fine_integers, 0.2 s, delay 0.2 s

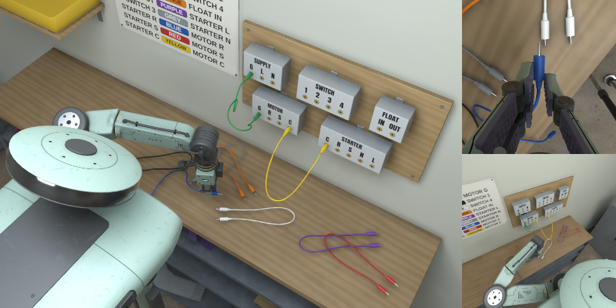R 528 3 103, 5 4 -100, -88 -47 -6, 11. Base. Camera -202 -593 1410, 52 37 -77, 56 -83 -1
52830,343,10263,-26440,15829,-362,1071,0,0,0

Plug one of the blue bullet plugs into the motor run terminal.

54182,-6856,16706,-29323,7599,-1245,0,25,-6,2
